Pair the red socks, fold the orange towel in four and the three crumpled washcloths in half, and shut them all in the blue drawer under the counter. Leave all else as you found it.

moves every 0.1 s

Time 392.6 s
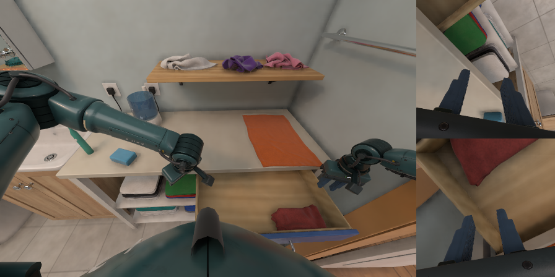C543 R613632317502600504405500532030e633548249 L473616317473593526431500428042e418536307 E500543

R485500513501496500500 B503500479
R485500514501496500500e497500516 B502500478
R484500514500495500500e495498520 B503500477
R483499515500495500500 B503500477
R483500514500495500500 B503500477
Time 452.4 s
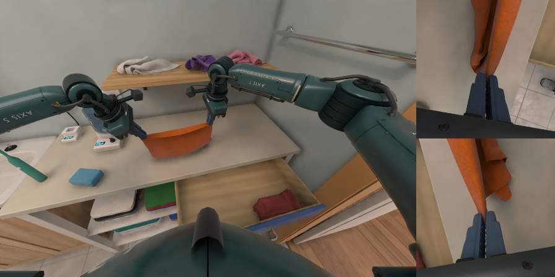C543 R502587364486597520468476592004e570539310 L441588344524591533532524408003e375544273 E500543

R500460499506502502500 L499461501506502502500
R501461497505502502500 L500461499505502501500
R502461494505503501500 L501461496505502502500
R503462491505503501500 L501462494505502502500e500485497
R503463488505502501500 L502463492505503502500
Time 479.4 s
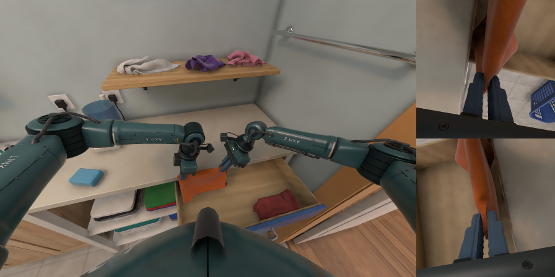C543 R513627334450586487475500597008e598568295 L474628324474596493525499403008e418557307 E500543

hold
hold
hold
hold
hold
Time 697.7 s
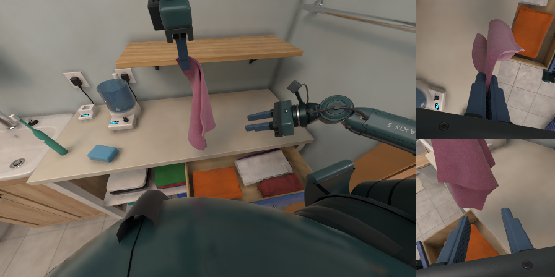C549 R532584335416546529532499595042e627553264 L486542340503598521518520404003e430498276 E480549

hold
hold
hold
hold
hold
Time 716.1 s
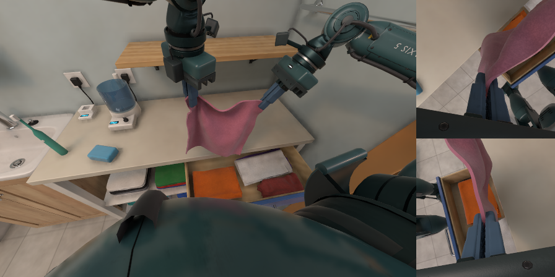C549 R538567334448585494493502600003e620539288 L489560325498599514567512426003e429498276 E480549

R507501484497497493500 L502509483499515501500e495499498
R507502483497497493500 L503510482498515502500
R507503482497496494500 L503511481498515502500
R507503482498496494500 L504511481499515502500
R507503482498496494500 L503512481499515501500
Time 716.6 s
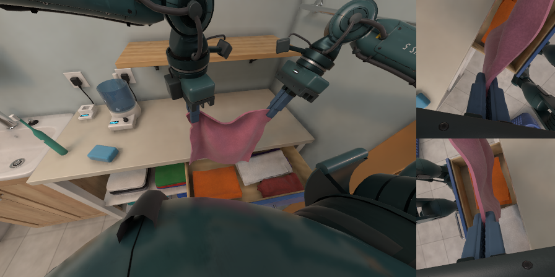C549 R542568325458590488487507599003e621539287 L491565316498599512544512411003e426498275 E480549

R506503482499496495500 L503512481498515501500
R505504483499496496500 L503513483498514502500
R505506485499496497500 L503514485499514502500
R504508487500497498500 L503515486499511501500
R503510488500498498500 L502516488499506500500
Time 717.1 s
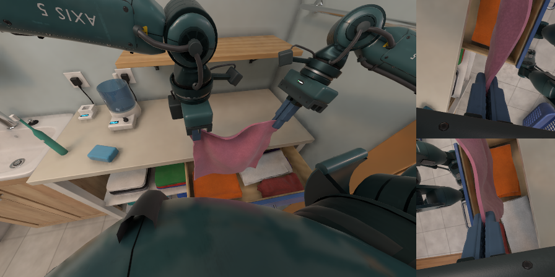C549 R545571317465592486482508598003e622542285 L492572308498599510523511403003e424500276 E480549

R503514488500499498500 L502518489500503500500
R503519489499500498500 L502519490500503501500
R503520491499500498500 L502518491500503501500
R502518493499500498500 L501516493500503500500
R501514495 L500513495
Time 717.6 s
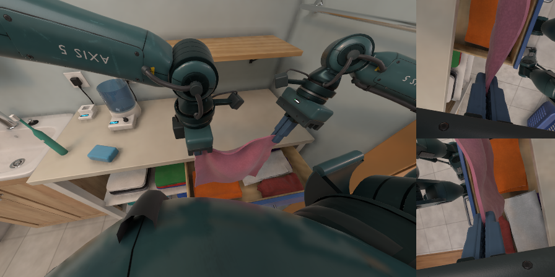C549 R546580312468593484482510598003e624545281 L493582303498599511518511402003e425503278 E480549

R501510496 L500509496500501500500
R501505498 L501504498500501500500
hold
hold
hold
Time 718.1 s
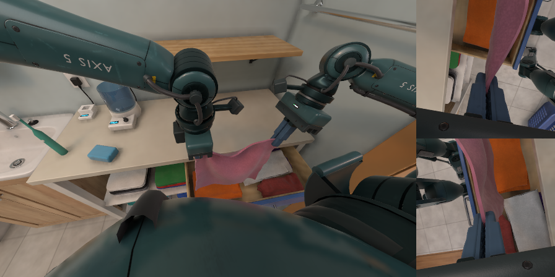C549 R546582311468593484482510598003e624546280 L493583302498599511518511402003e425503279 E480549

hold
hold
hold
hold
hold
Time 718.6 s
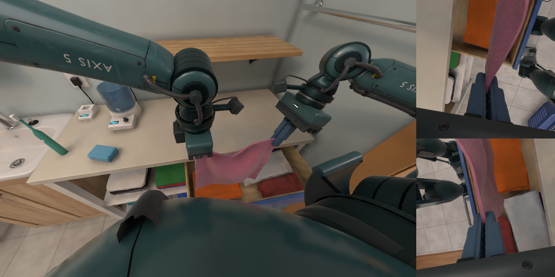C549 R546582311468593484483510598003e624546280 L493583302498599511518511402003e425503279 E480549

hold
hold
hold
hold
hold
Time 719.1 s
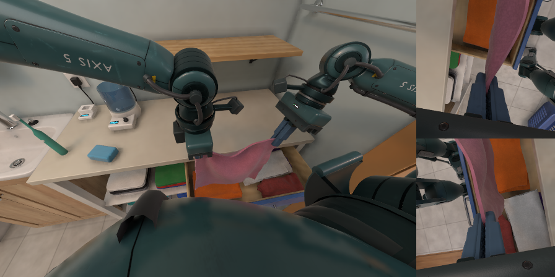C549 R546582311468593484482510598003e624546280 L493583302498599511518511402003e425503279 E480549

hold
hold
R501504498 L500503497
R502508495500500499500e501507496 L501507494e503498500
R503512493 L501512491
R504514494500500498500 L501515491
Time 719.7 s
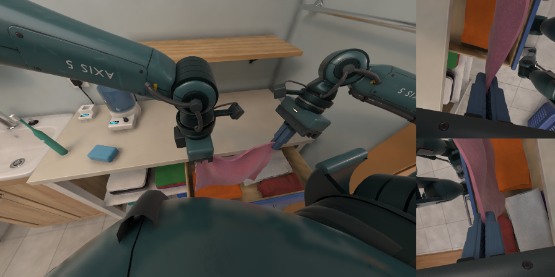C549 R547585310469594485483510598003e625548278 L493586300498599511518511402003e426503279 E480549

R503518495 L501518493
R502519498500500498500 L501519497
R501520500 L500519500499501500500
R500519503501499499500 L499519503
R500518506 L499518506
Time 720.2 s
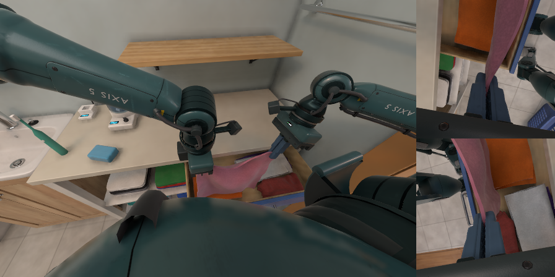C549 R547595309471595485483510598003e625549276 L493596299498600510517510402003e428507282 E480549

R499517509502500500500 L499517508501500500500
R498515512503500501500 L498515512
R497513514504500501500 L497512515502500500500
R497510516504500501500 L497510517503500501500
R497509518504500501500 L497508518503501501500
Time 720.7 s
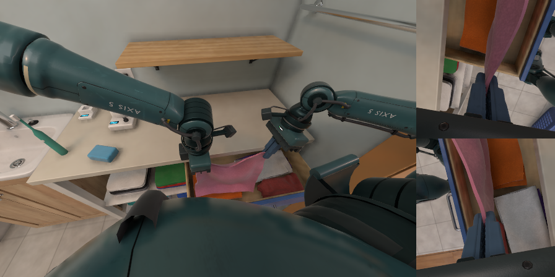C549 R546602315470595490483505598003e624547279 L492603305498599512518513402003e429512284 E480549

R497508519505500501500 L497508518503501501500
R497508518505500501500 L496508518503500500500
R496507518506500501500 L497508518503500500500
R497508518506500501500 L497508518503500500500e504503502
R497508518506499501500 L497508518503500501500
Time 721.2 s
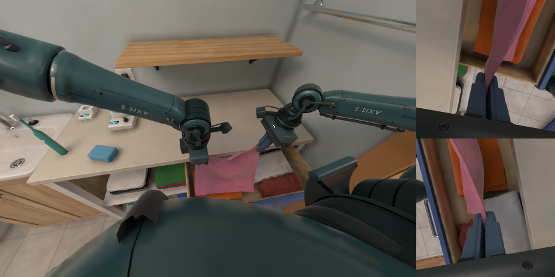C549 R544607325469595498483496598003e623544284 L491607315497598517517517403003e430515286 E480549

R497509518506499501500 L497508518504500501500
R497510517507500501500 L497509517504501501500
R497511516508500501500 L497511516505500501500
R498511513507500501500 L497511513505500501500
R498510510506500501500 L498510511504500500500
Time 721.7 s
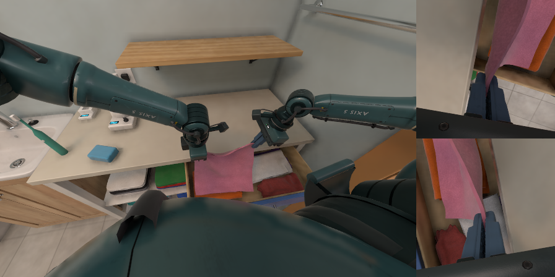C549 R543612334467594509482485597003e621543288 L489613323495597524517525405003e433518287 E480549

R498508508504500501500 L498508508503500500500
R499506506503500501500 L499506505
L500503503502500500500
hold
hold
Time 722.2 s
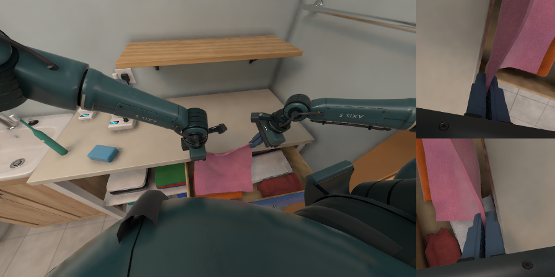C549 R543615336466593513483480597003e621543289 L489615326495596527517528405003e433520288 E480549

hold
hold
hold
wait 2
R500504500501500500500 L500503501
R500508500 L500507502
